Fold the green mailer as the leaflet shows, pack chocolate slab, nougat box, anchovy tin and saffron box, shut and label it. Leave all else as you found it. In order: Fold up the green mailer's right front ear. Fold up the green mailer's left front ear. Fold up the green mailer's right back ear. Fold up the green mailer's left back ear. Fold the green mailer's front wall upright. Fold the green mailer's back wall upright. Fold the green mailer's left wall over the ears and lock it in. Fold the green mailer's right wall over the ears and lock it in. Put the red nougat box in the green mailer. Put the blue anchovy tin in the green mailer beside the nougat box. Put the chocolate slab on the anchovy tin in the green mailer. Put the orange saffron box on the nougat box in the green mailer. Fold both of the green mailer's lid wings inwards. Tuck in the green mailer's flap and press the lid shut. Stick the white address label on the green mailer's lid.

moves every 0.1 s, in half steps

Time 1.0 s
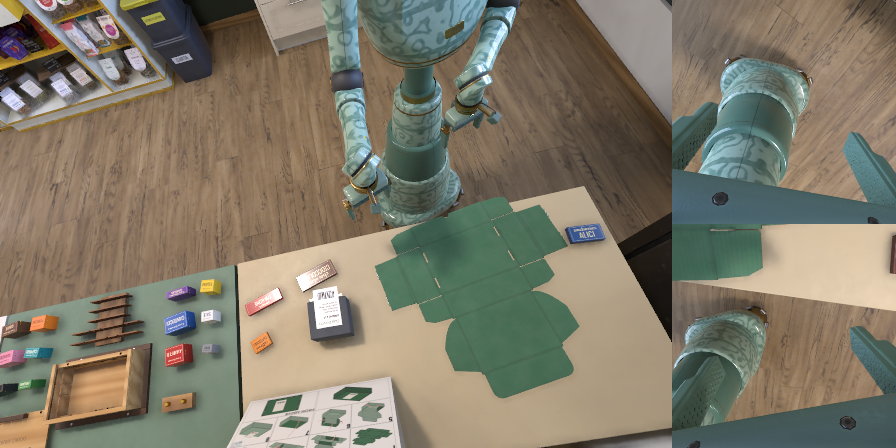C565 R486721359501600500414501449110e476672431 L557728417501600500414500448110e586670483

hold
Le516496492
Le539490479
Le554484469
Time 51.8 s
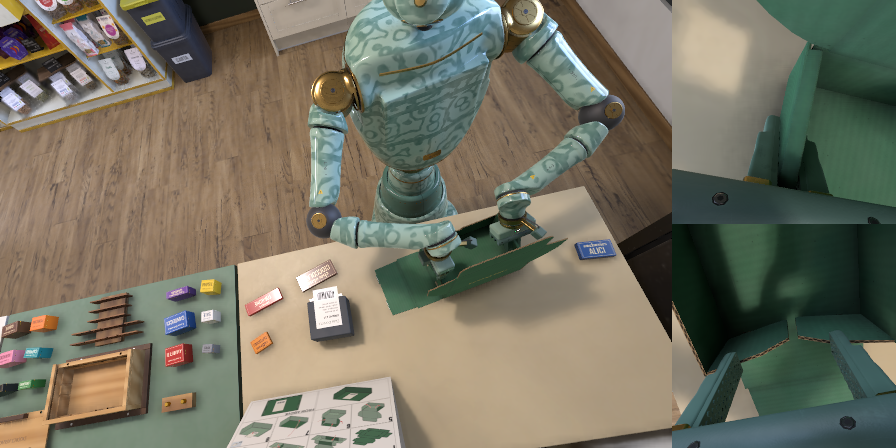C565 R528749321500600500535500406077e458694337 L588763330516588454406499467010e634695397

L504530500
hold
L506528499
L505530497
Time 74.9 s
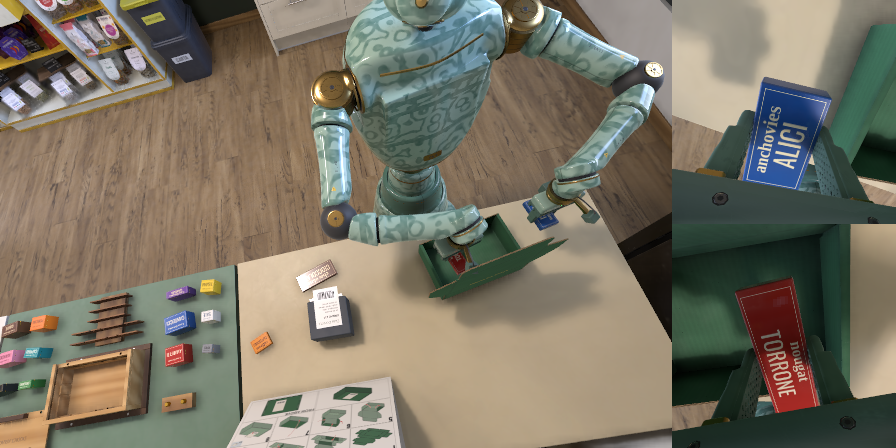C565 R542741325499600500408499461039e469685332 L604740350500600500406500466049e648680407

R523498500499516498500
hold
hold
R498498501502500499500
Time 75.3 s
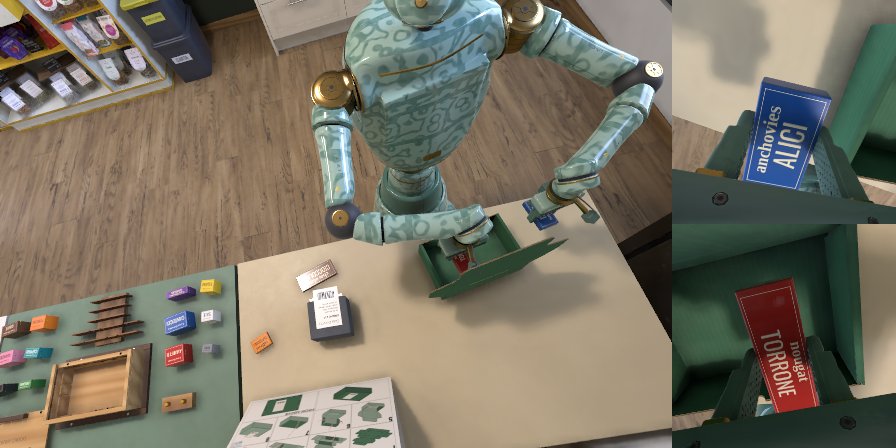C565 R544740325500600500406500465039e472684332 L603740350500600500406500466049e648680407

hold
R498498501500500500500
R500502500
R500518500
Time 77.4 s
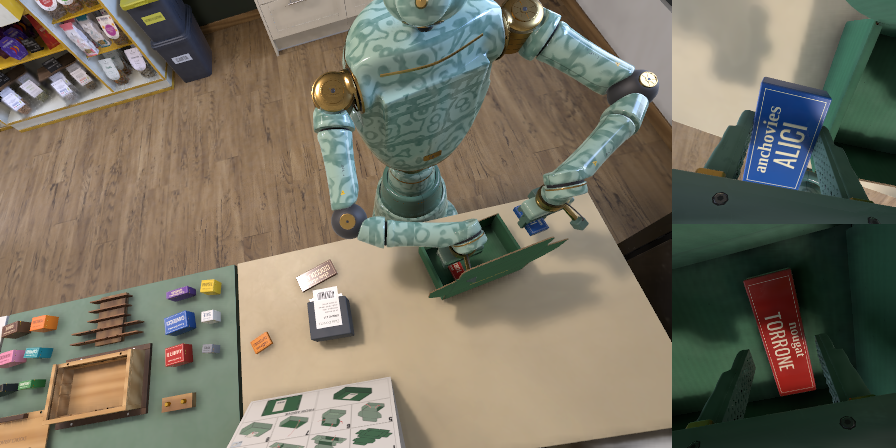C565 R545756325500600500406500466054e473695337 L595740346500600501406500466049e644681401

R497414507 L426498463
R493420504500498500534 L422498461
R463448490497494499500 L419498460
R432480473497490499500 L422498461
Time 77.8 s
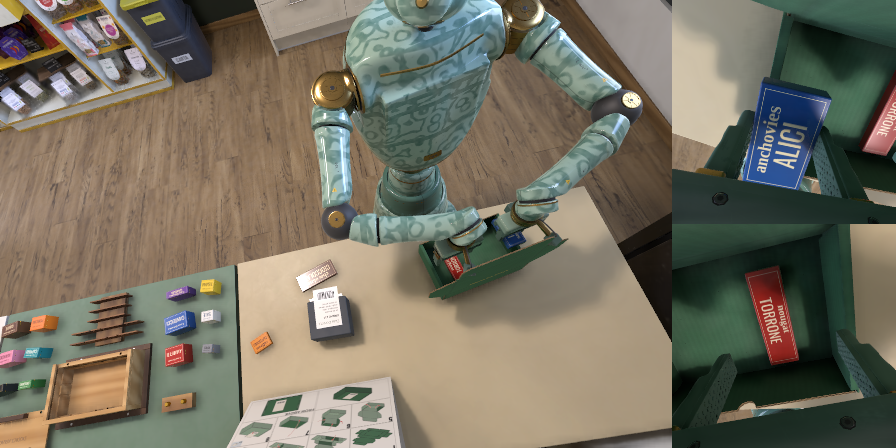C565 R539742324501600499407500463088e469686333 L578740337500600501406500466049e632681388

R414494463497488499500 L427498465499500498500
R411498461496488498500 L441502473
R409498462496488498500 L469518484
R408496460496488498500e419502524 L491538494498500501500e485534502
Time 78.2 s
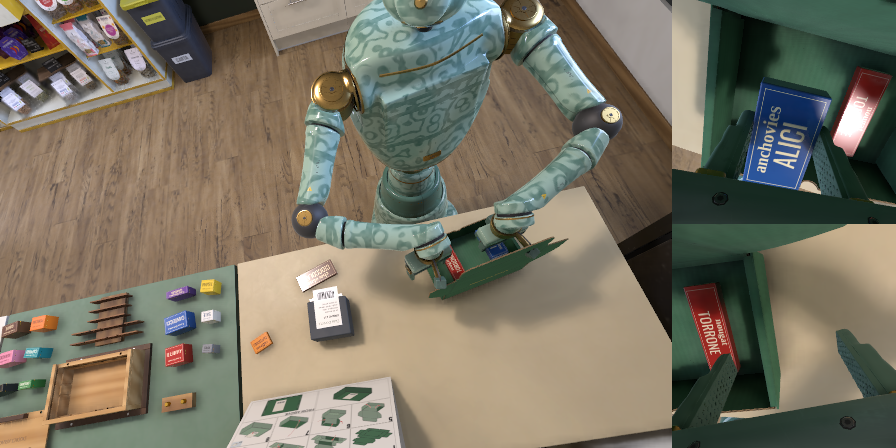C565 R520742315503600496411501455088e451686335 L568743331501600501406501466049e620682381

R411496461495488499500 L502554499
R411498461495488499500 L502562499
R408498460495488499500 L502568499
R409496462496488498500 L500564500
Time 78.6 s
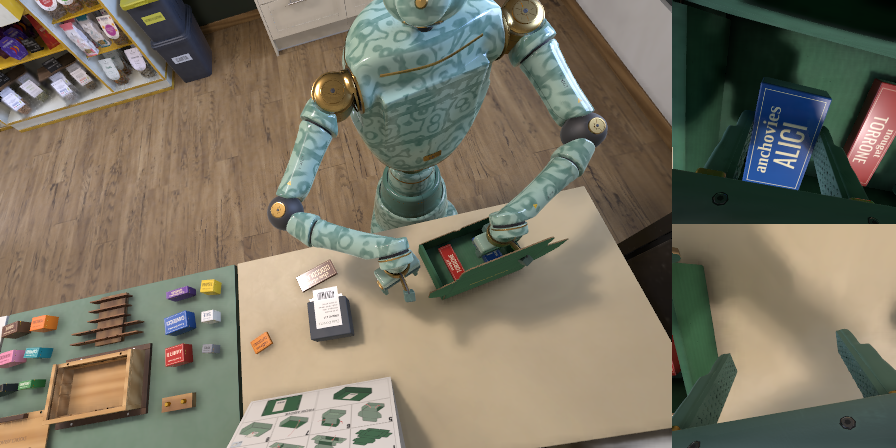C565 R501742306506600493415501447088e434685341 L568757331500600501406501466049e618691382

R409496462496488498500 L500552500
R409496462496488498500 L500536500
R409496462495488499500 L500526500
R411496461495488499500 L501518502500500500515
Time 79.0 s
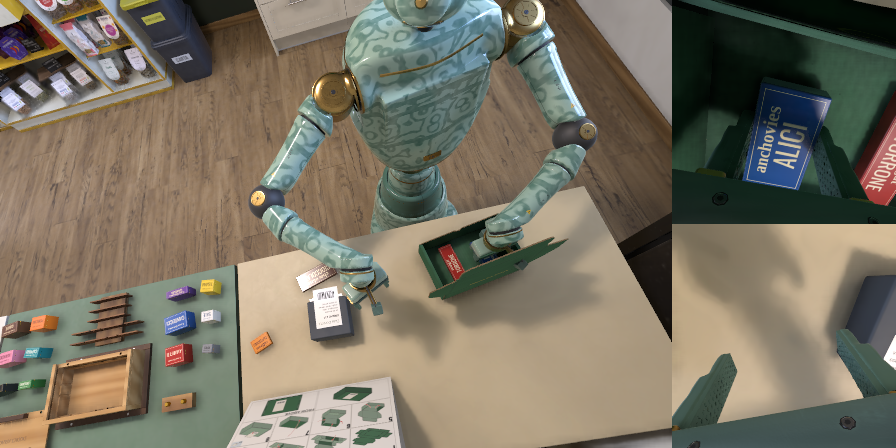C565 R481741297508599490421501439088e422682348 L568765331500600501406501466049e615696384

R417496464495488499500 L501508502
R427498469496488498500
R443498476496488498500
R459498483495488499500 L500496500
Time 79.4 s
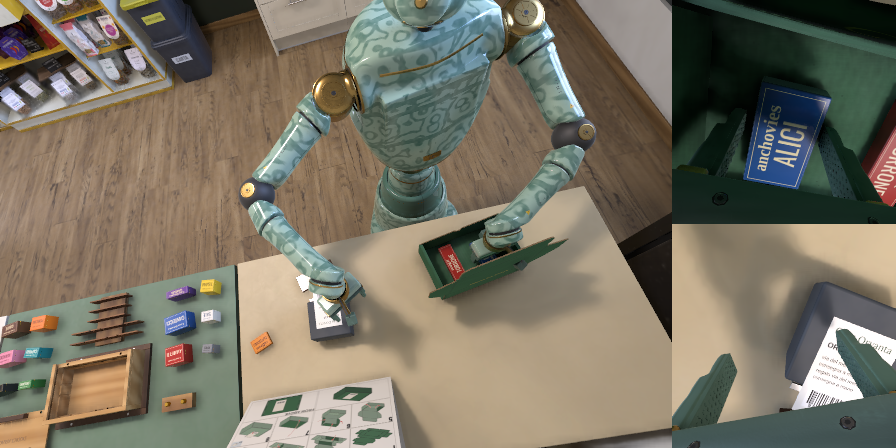C565 R468741290511599489426501433088e416680353 L568766331500600501406501465064e615696384

R479498492 L501480502
L500462504
L499440505
L497422507
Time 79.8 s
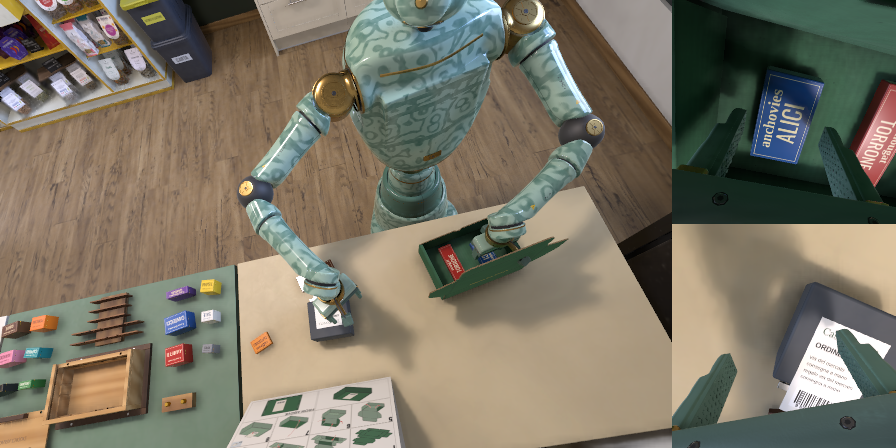C565 R465740289512599487428500431088e415679354 L568756331500600500406500465064e617692383

L497414507
L494420509500502500520
L476448510495514503500
L454480514490526503500
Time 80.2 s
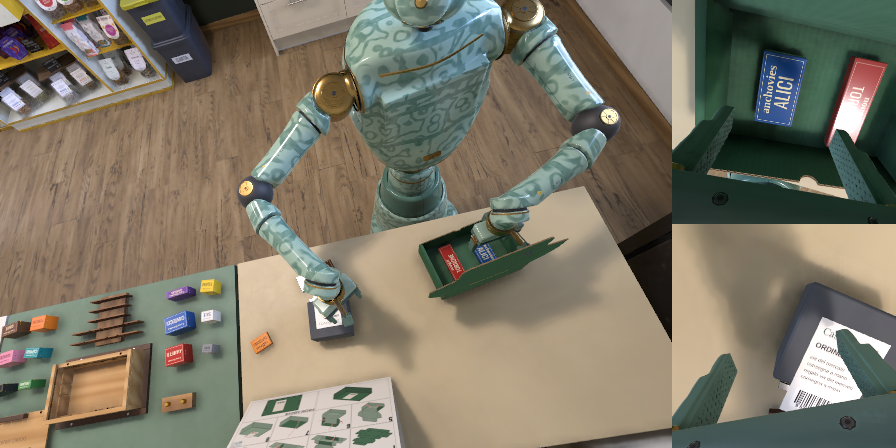C565 R465740289512599487428500431088e415679354 L565742333499600497404498472084e621684381

L441494515488530503500
L438496514488532503500
L438496514489532505500
L439496516489532505500
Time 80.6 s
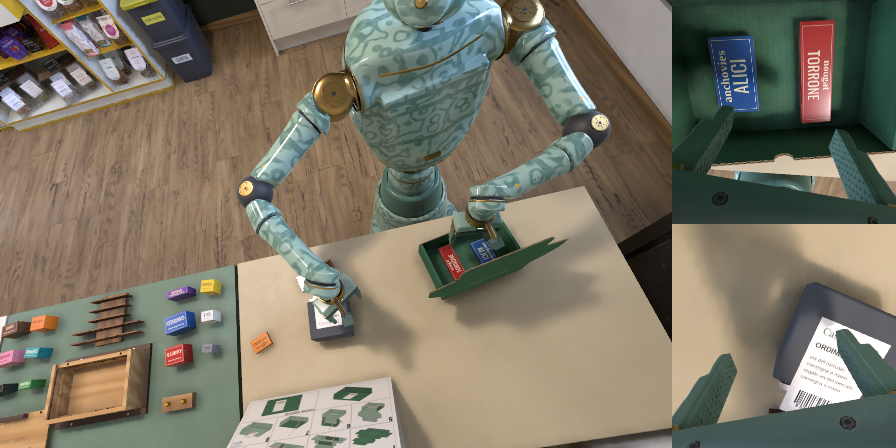C565 R465740289512599487428500431088e415680354 L553742335496599490400495493084e616686380

L438496517487532506500
L439496516487532506500
L437496515487532506500
L437496515487532506500
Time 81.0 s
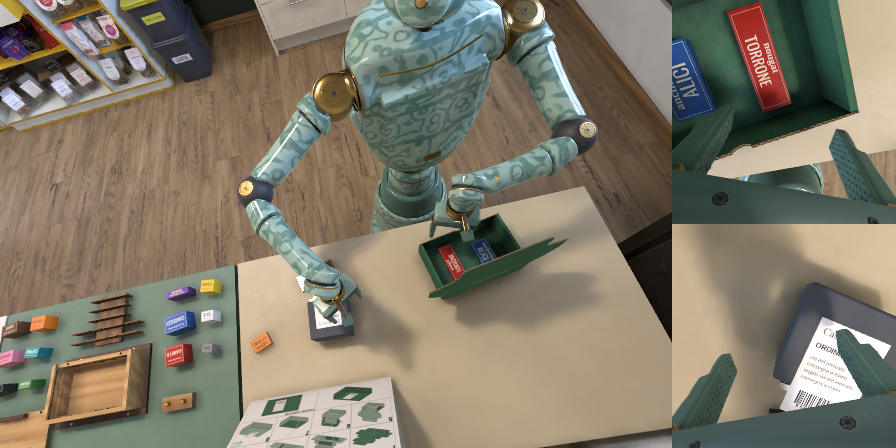C565 R465740289512599487428500431088e415679354 L537741339488597481403492521084e611689379

L439496516489532505500
L439494516488532503500e469520500
L443494514486532504500e472522501
L449496512487532506500
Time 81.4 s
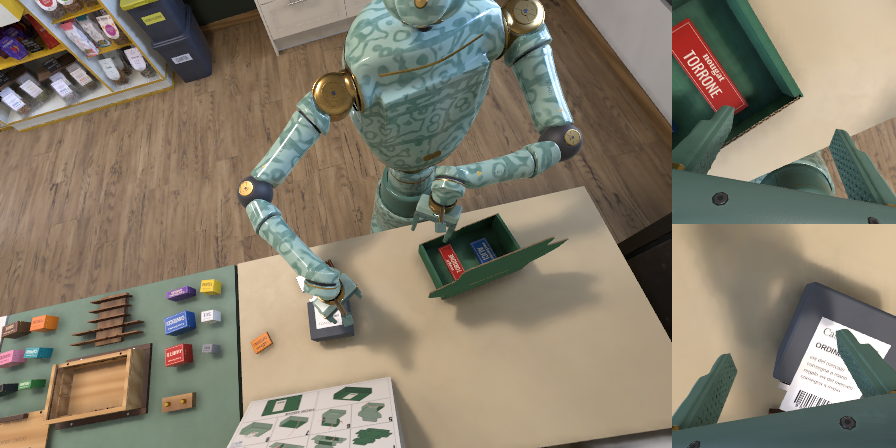C565 R465741289512599487428500431088e415679354 L525740341480595476411493544084e604693378

L461498510487532506500
L474496507489530505500
L487498506492518502500
L497500502
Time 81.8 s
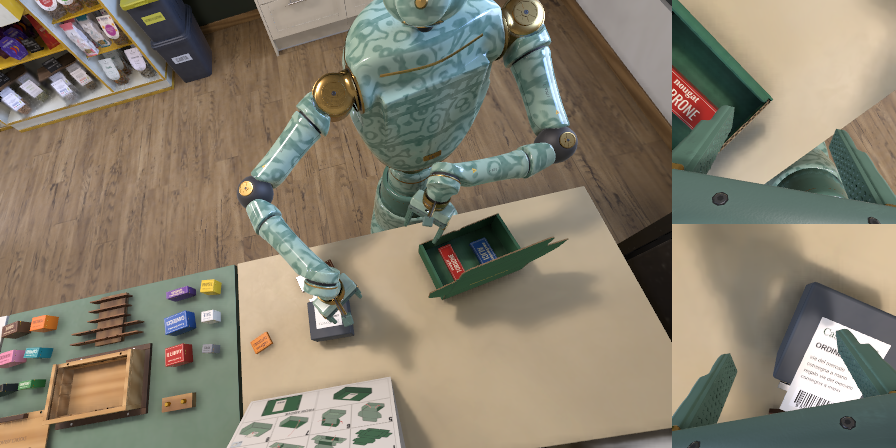C565 R465740289512599487428500431088e415680354 L520739343474593473420495559084e603695379

L500500500
hold
hold
B501494497
B503484492
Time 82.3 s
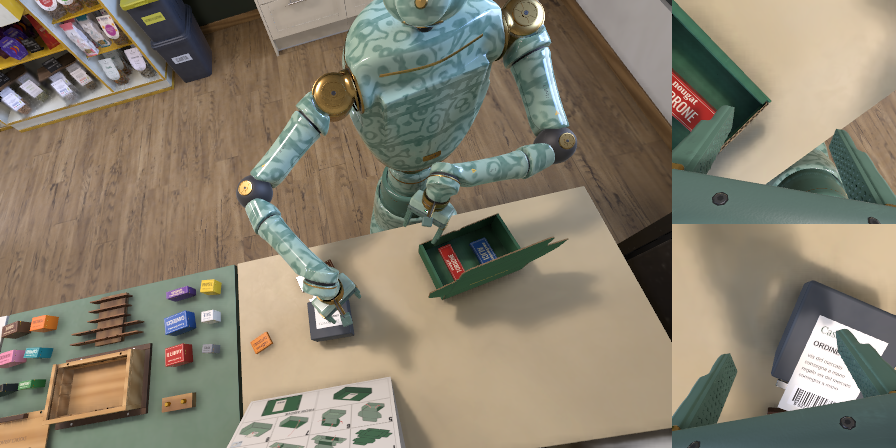C565 R463740289511599487427499431088e414680353 L518739342474593473420495560084e602695378

B505473487
B507464482
B508456478
B508451476
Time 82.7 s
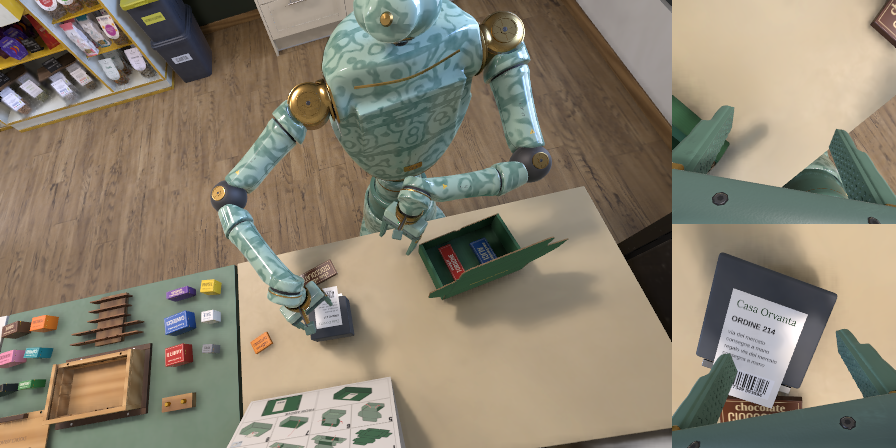C565 R443740285511599487424499435088e396680352 L501739335472593474423495564084e586695367

B508450476
B509451476
B508455478
B507462481
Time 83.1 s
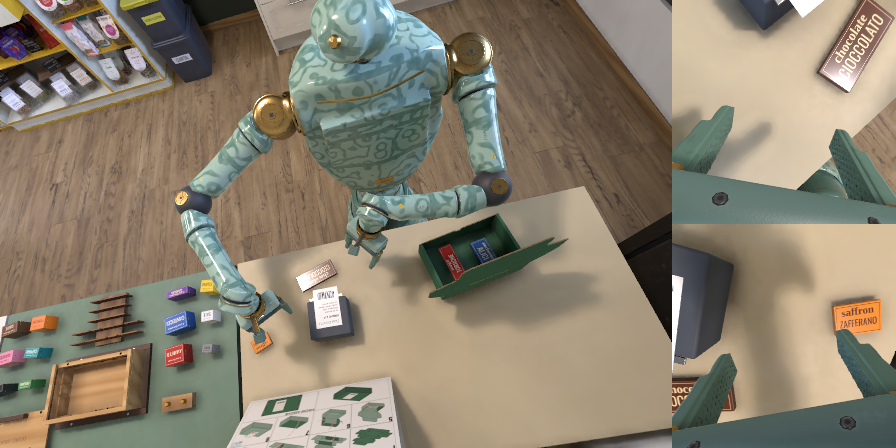C565 R410741280510599486419500441088e372680351 L472740326471593477428495569084e562695352

B505471485
B503481490
hold
hold
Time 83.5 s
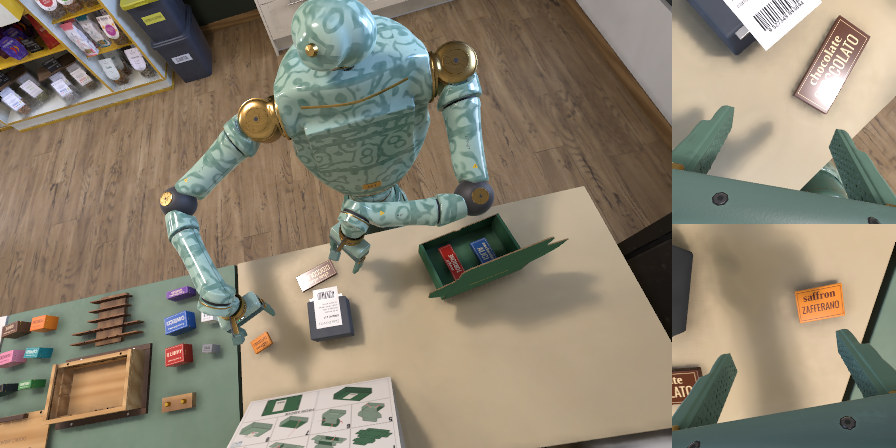C565 R400741280510598486418500443088e361680352 L463740324470593478430495571084e551695347

hold
hold
hold
R485510498 L486508504497510502500
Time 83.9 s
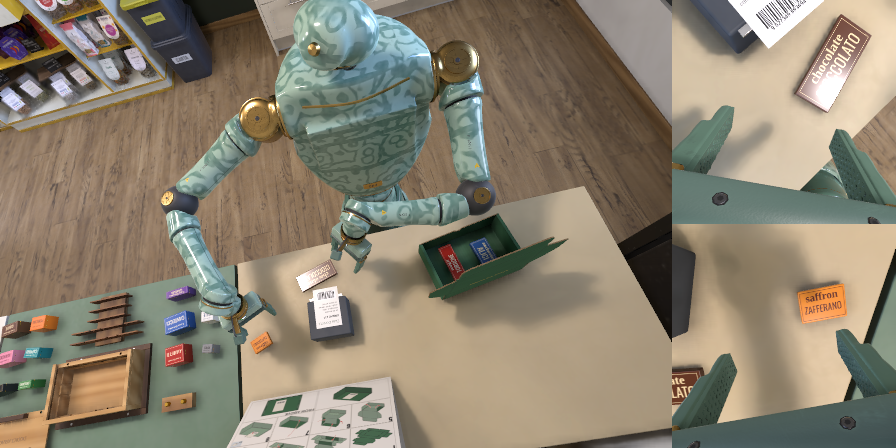C565 R401741280510599486418500443088e361680351 L463740324470593477430495572084e551695347

R471518494 L476520507491522505500
R453530491 L463532513490526506500
R440538490 L453538515491526505500
R448534492499500498500 L456532513491526505500
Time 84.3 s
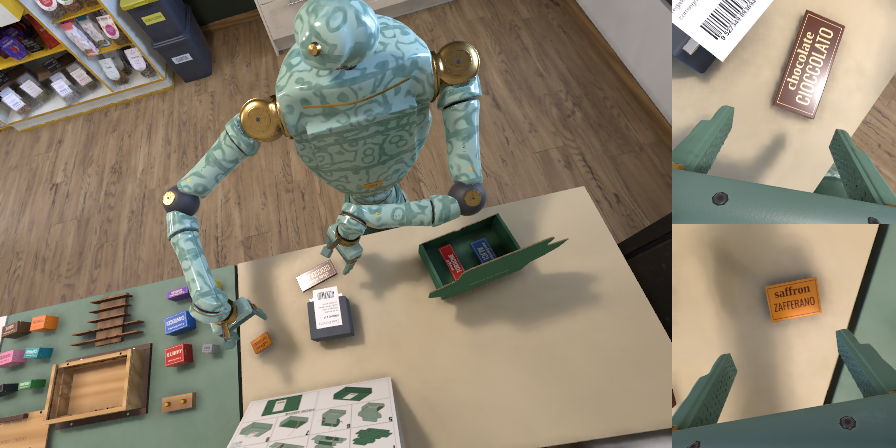C565 R390748278510599486418500443088e361681353 L455747326462590478446498584084e547701350

R466520495 L473518509491524505500
R485508498 L490508506493516504500
hold
L500500500
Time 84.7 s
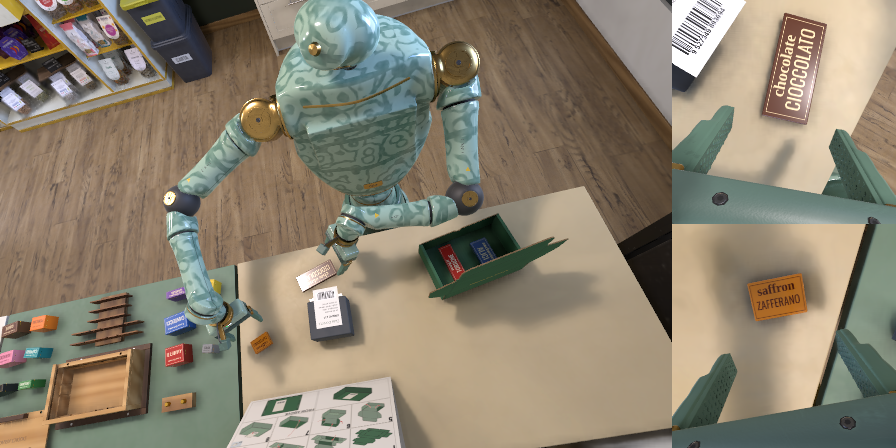C565 R387750277510598486418500443088e361682353 L452749327458588478454500589084e546703351

hold
R502500499 L498500501
R506508491500502500500 L489504497
R513516483500504500500 L474512492
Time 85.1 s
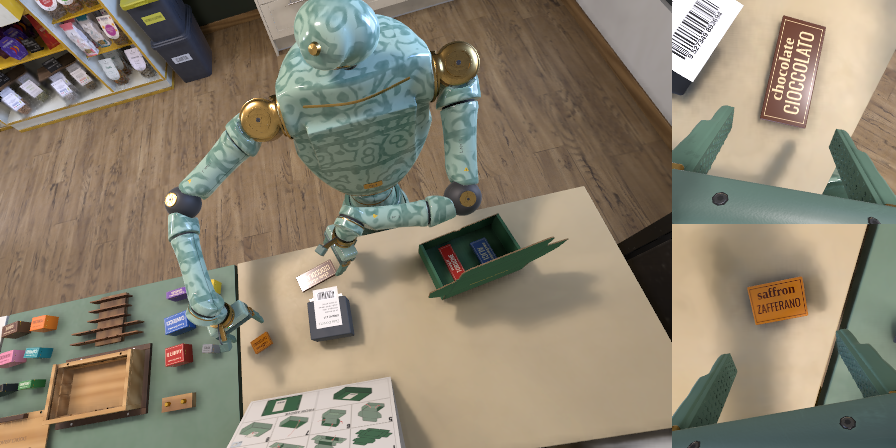C565 R388751276510598485417500444088e362682352 L450750327458588478454500589084e545703351

R518528472500506500500 L462518488
R523536465500506500500 L453522484
R524544467 L446524481
R521550473 L445528482
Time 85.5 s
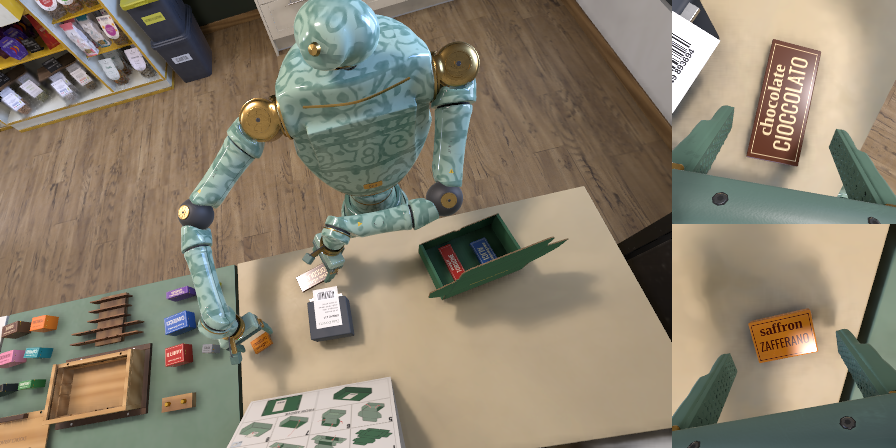C565 R392758269510598486416501446088e369688346 L441754323459588479454500589084e534704352

R511542484 L451536485
R503530493 L459542487
R502520499 L476536491
R501514502 L491528496
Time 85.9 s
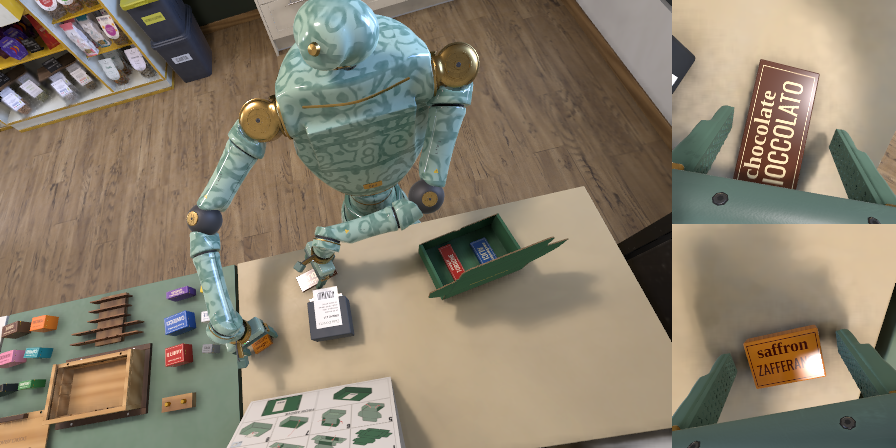C565 R394766267510598485416500446088e374692344 L432763320459589479454500589084e524706355

L499520498498502501500
R500500500 L500514500
L501508502
hold
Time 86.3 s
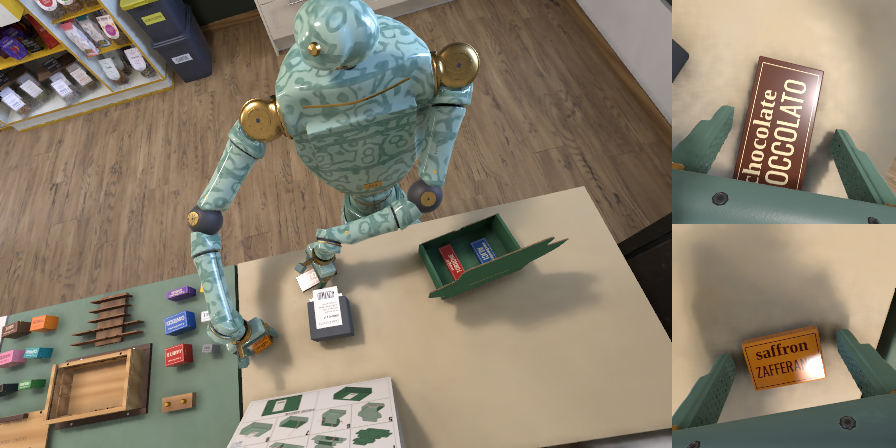C565 R394767267510598485416500446088e374692344 L432766320458588479455500589085e523707356

hold
R501498502500500500469 L500500500500498500468
hold
hold
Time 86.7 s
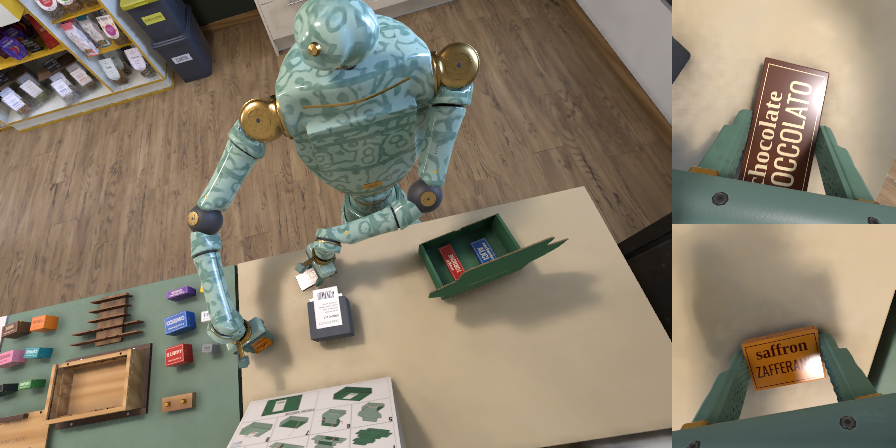C565 R394767267510598485416500446059e374692344 L432766320458588478454500589055e523707356

R500500500
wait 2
R500490500 L501492502
R500480500 L501482502
R500466500 L500466500
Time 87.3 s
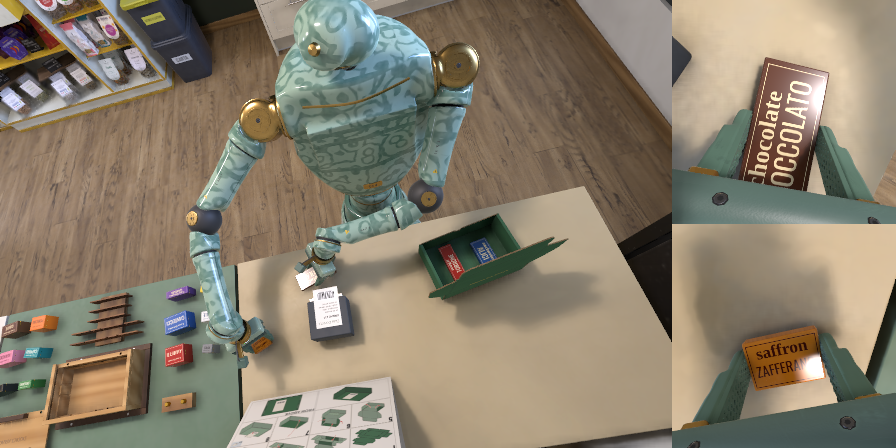C565 R394765267510598485416500446059e373692344 L432765320458588478454500589056e523706356

R505458504500502500500 L504456502
R527460517500508500500 L527454517503488498500
R551464530500514500500 L553456529505474497500
R565464538500516500500 L570456530505470497500e561496484
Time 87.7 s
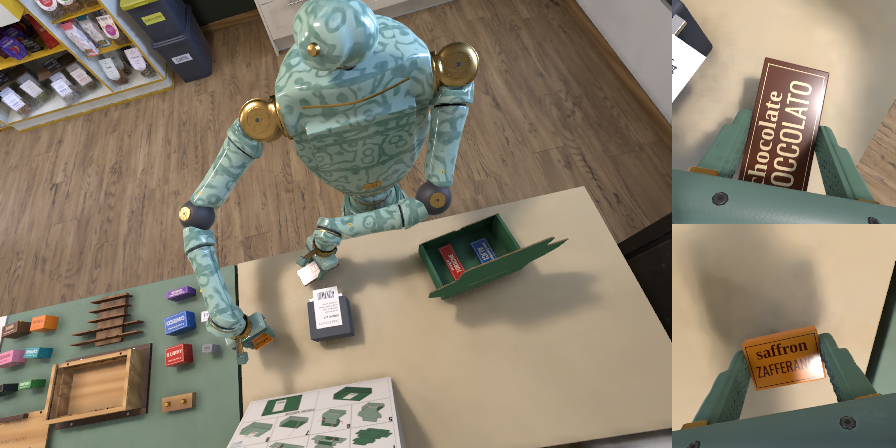C565 R399757270509598485413500451059e369688346 L438755323461589476446499584056e530705353

R566462539500516500500 L577454526505470497500
R567464541502516499500 L580456519507468496500
R569464540502518499500 L582458511507468496500
R570462542500518500500 L585462502507468496500
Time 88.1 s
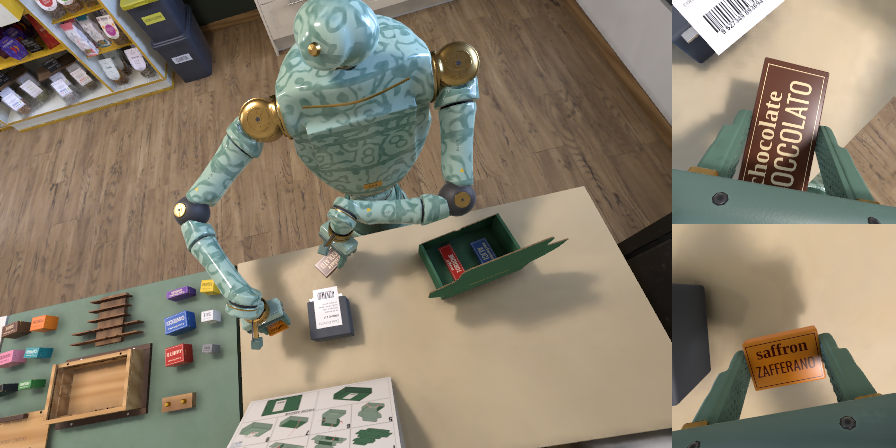C565 R413749279507598484407500463059e367686347 L455745327469591471428497569056e544703351

R569462540500516500500 L588464495507468496500
R565466538502516499500 L590466487507466496500
R557470533502518499500 L587470482507468496500
R544478527502518499500 L587472477505468497500
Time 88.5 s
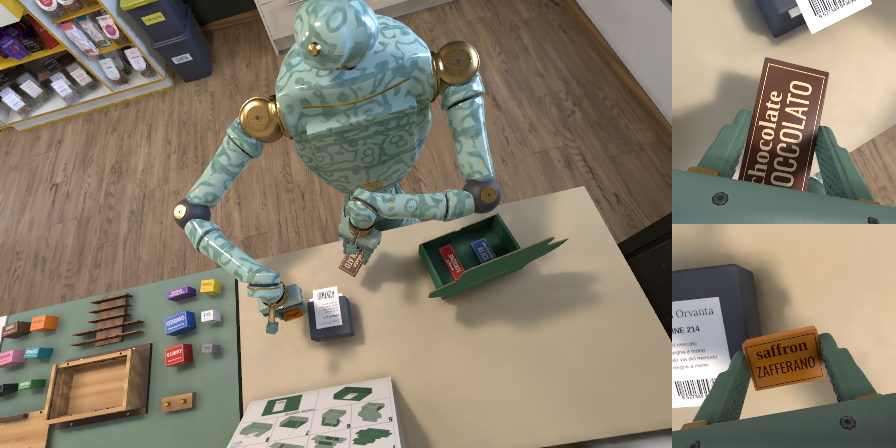C565 R426742287505598483404500473059e369684344 L471739326476592469415496552056e557698349

R532482518500516500500 L588476475504468495500
R516492511500510500500 L588478472506468494500
R505496504 L587480470507468496500
L580484470505466497500
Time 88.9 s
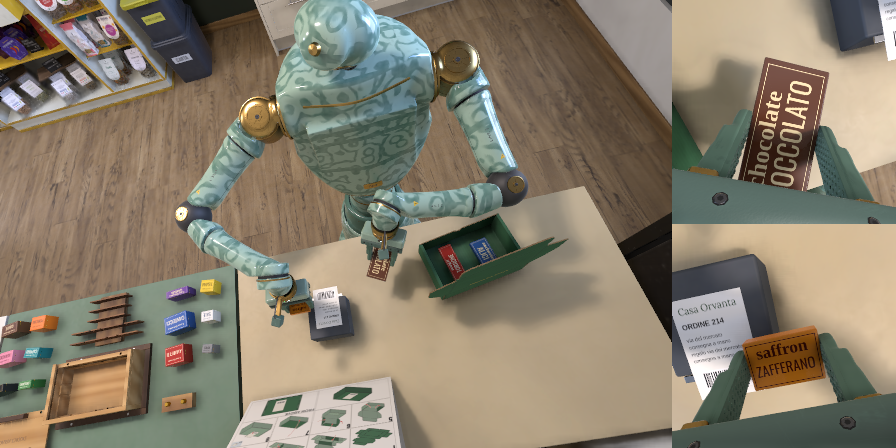C565 R431739290503598483401500483059e371684342 L490734321486594469405497531056e570691350

L570488473505466497500
L557490479505468497500e526482505
L540494485505470497500e513488502
L521496492503482498500
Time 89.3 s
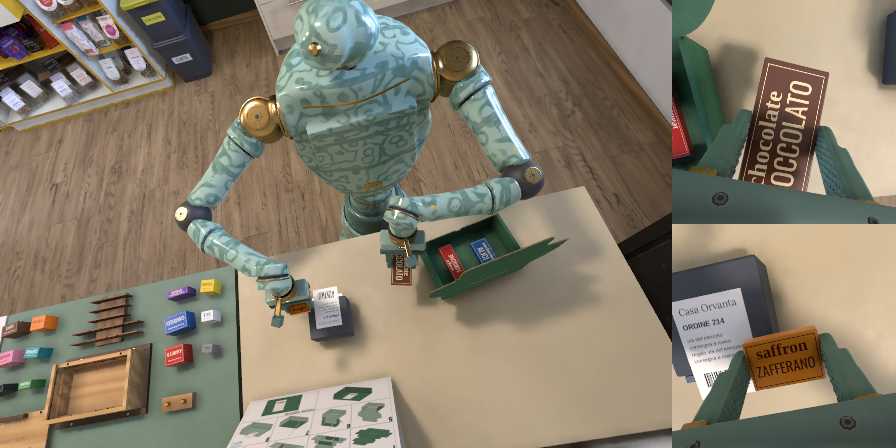C565 R431739290503598483402500483059e371684342 L505732315496595471400497504056e576687351

L506498499502494499500
hold
hold
B500501501
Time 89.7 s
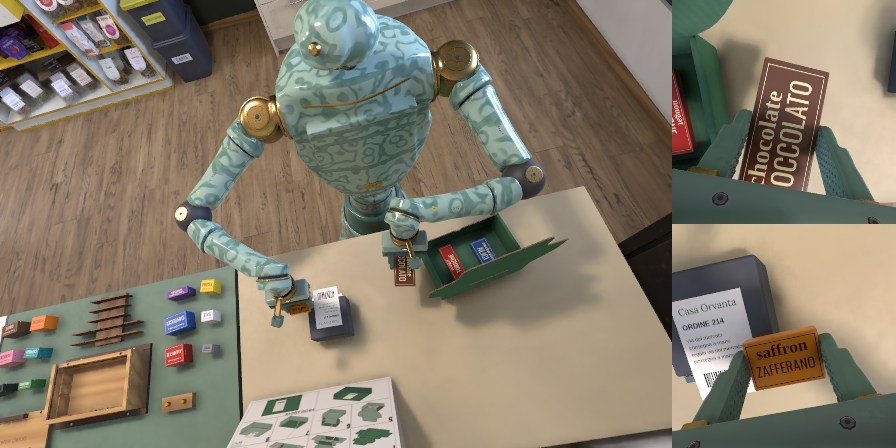C565 R431739290503598483402500483059e371684342 L506731315498596471400498502056e576687351

B498506504
B496516510
B493527517
B490536523
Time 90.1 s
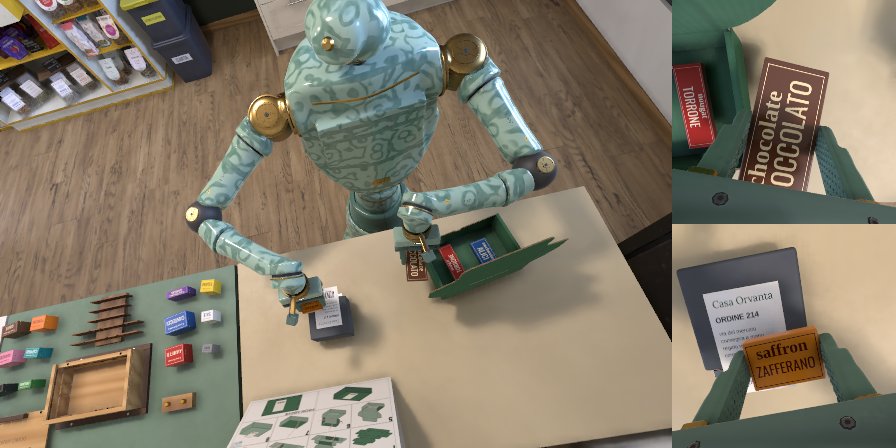C565 R443739292504598483402500479059e379684342 L517732319499596471400498498056e584687357

B487542527
B486545529
B487546529
B488543528
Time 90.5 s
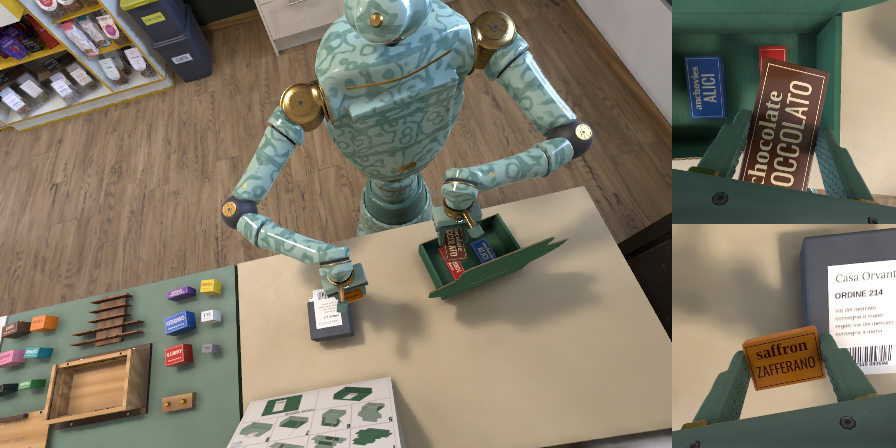C565 R473739299505598483404500471059e403684343 L544731333501596471401498489056e607687375

B489537524
B492529519
B495520512
hold
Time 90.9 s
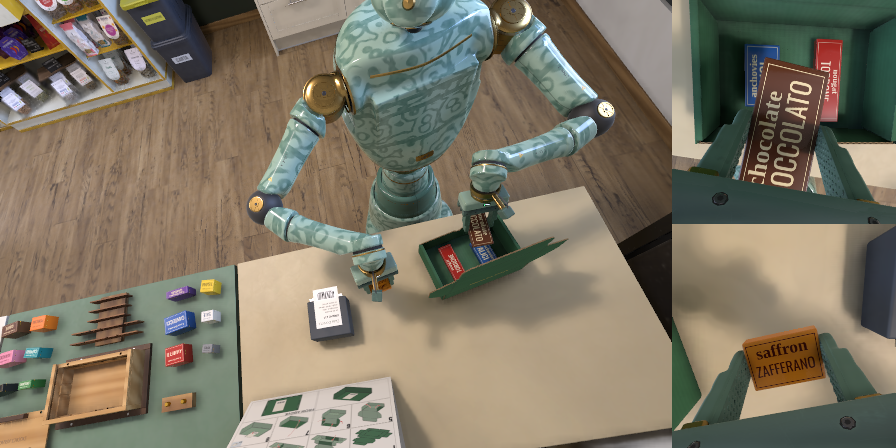C565 R490739304506598484406500466059e420684344 L559731341502596471401498484056e621687388

hold
hold
hold
hold
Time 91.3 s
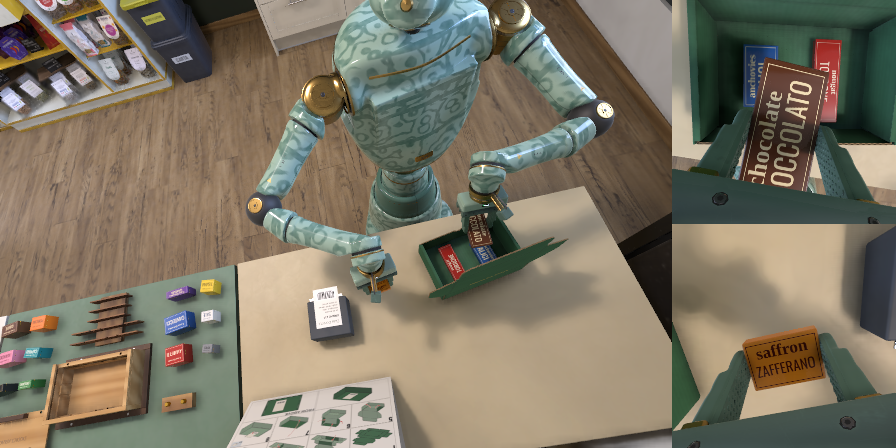C565 R488739303506598484406500466059e420684344 L558731341503596471401498485056e621687388

hold
hold
hold
L508504493491488496500
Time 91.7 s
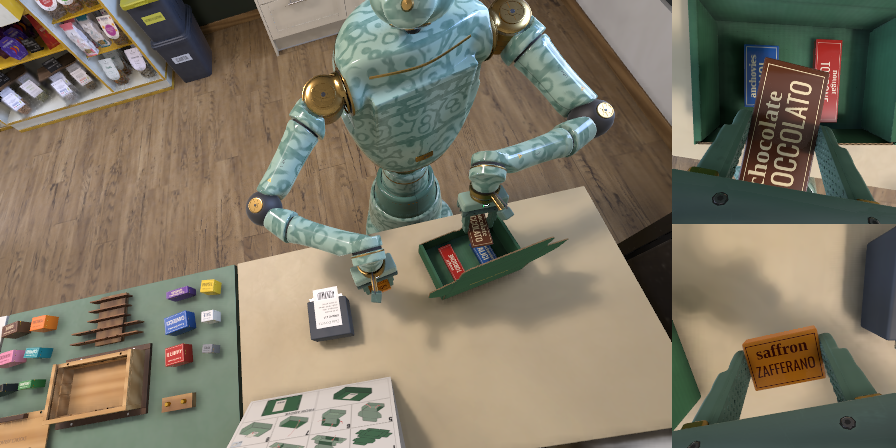C565 R489739303506598484406500466059e420684344 L558732341503596471401498483056e621687389

L519508481479478492500
L528514469473474491500
L533518461476476491500
L531518462485484495500
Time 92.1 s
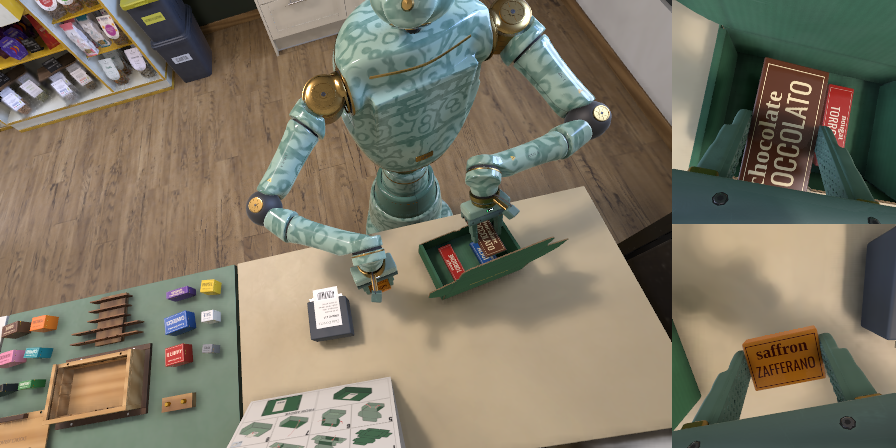C565 R489739303506598484406500466059e420684344 L565735334516589457406500466056e621689389

L525520468
L516534481
L506552491
L502572499
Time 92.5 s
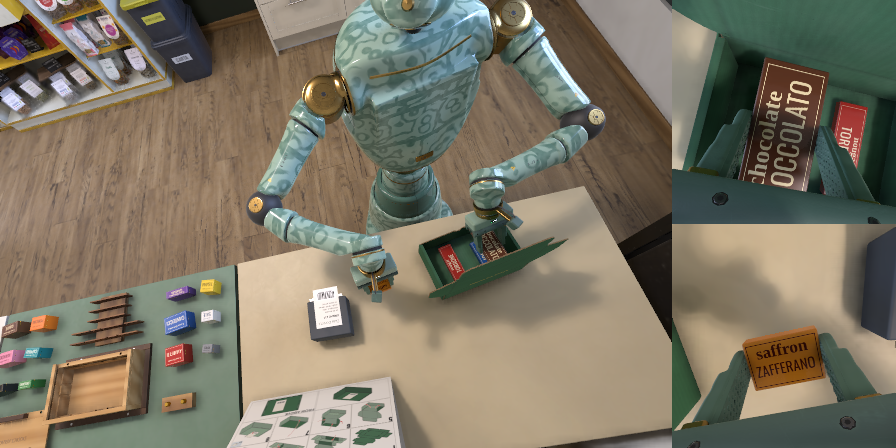C565 R489739303506598484406500466059e420684344 L568744330517588456406500465056e621694391

L502580499
L500570500
R504498502 L500552500
R519498507 L500534500
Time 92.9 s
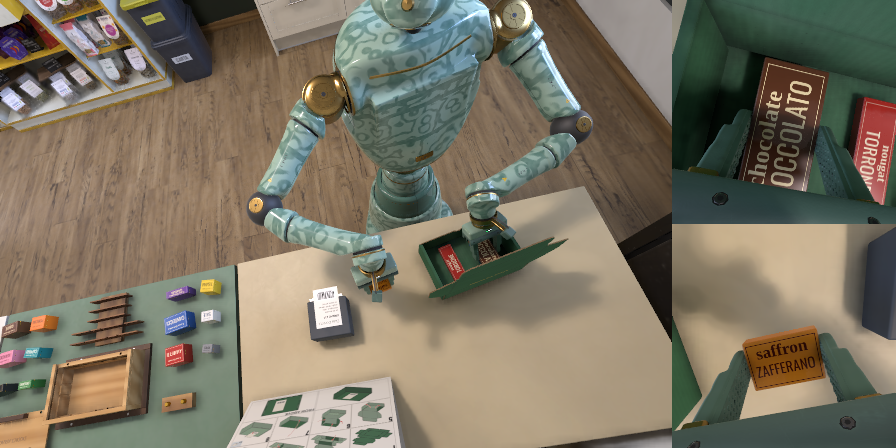C565 R489739304506598484406500466059e420684344 L568757329517588456406500465056e618701394

R536500513 L499522503500500500514
R556500520 L499512503
R571500525 L501502502
R579500527 L501486502
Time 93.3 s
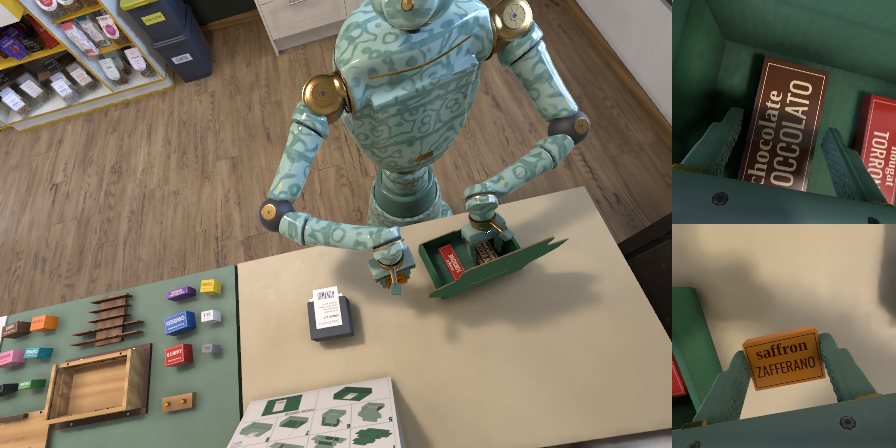C565 R500739308506598484406500466059e428686340 L568761329517588456406500465070e617703395

R585500528 L499470503
R583502529 L497452507
R583500529 L497438507
R586500530 L497432507e513466487
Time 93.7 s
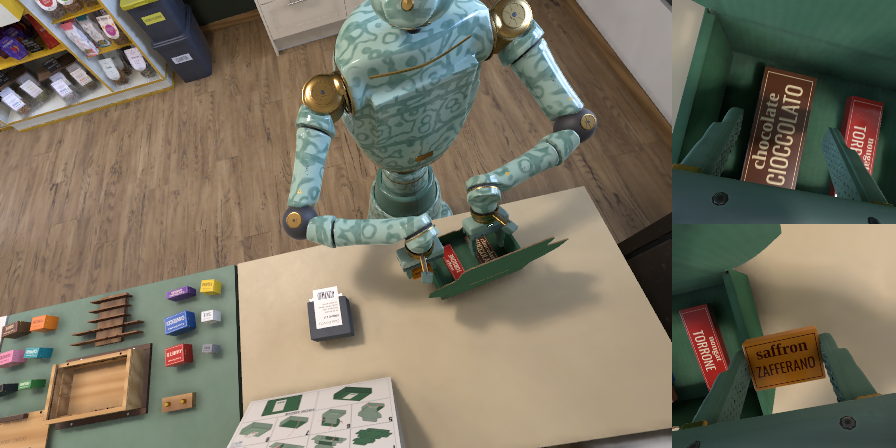C565 R518740314506599484406500466059e444688335 L567751330517588456406500465070e619699394

R586500530 L504436507500504500480
R586500530 L533448508498516501500
R584500531 L565458510495528503500
R577498526 L584464512493536504500
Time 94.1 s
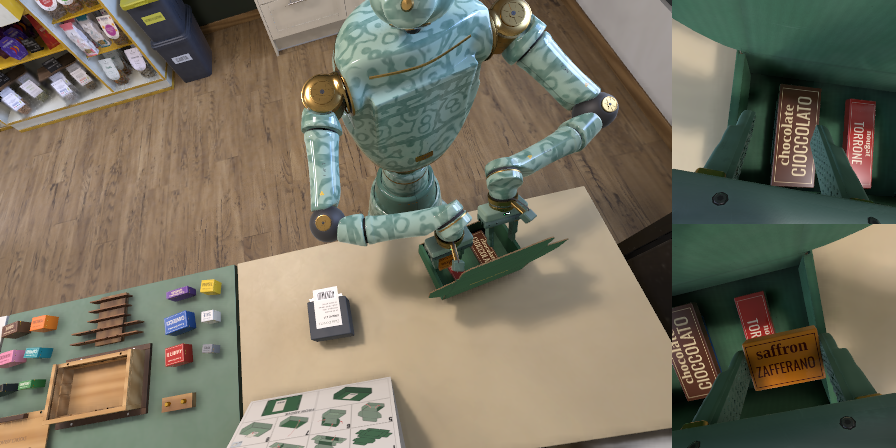C565 R537740320506599484406500466059e461688333 L574739332511587453403499476050e629692398

R562502521 L589462511493538504500
R533522512 L586462511493536504500
R511546503 L588462510493536504500
R499566498 L581466509493536504500
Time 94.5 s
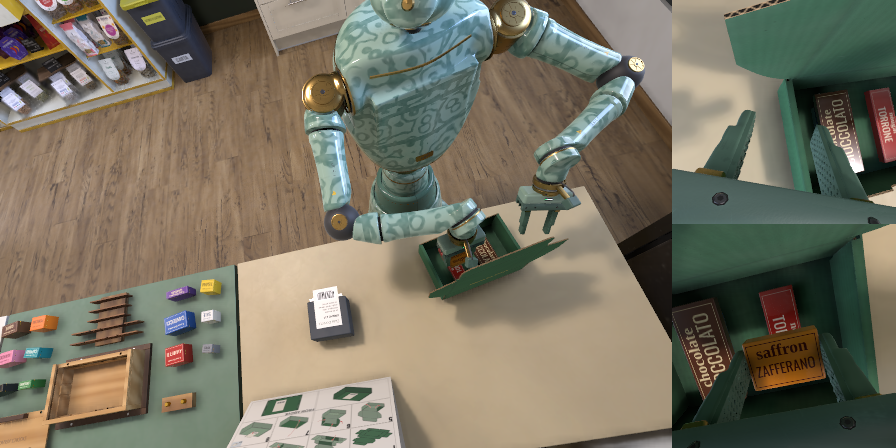C565 R545747323506599484406500466059e470691334 L596730335492585447400495507050e645685417

R498572497e499548522 L572468507493538504500
R499562498 L557474505491538505500
R500546500 L542480503490534503500
R500530500 L520488502494522501500
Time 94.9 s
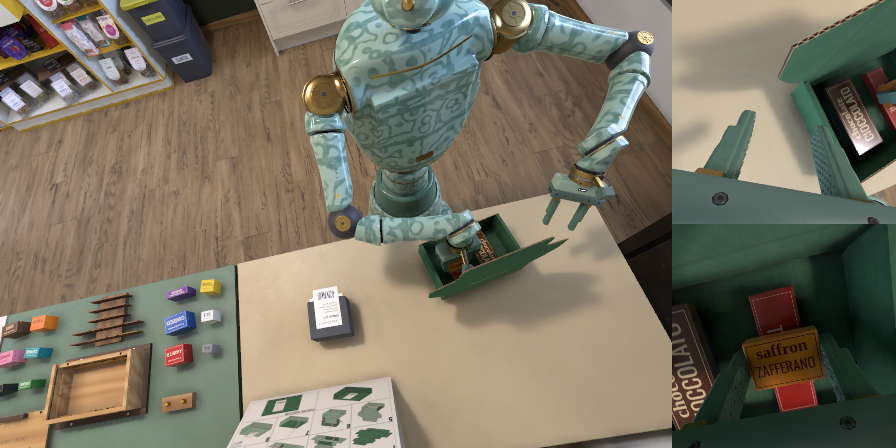C565 R545758322506599484406500466059e470699338 L606726336477581447405493530050e651680431

R500520500500500500515
R498512501
R498504501
L501500502
